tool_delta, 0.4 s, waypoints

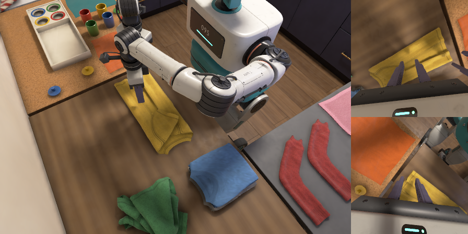R -158 731 713, 0 100 0, 88 0 -48, 40. L -139 716 529, 0 100 0, -19 0 98, 39. Base. Camera 808, -1 86 52, 100 1 0

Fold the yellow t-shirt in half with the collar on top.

R497517526500500556500 L568592532500500458500 B500500500
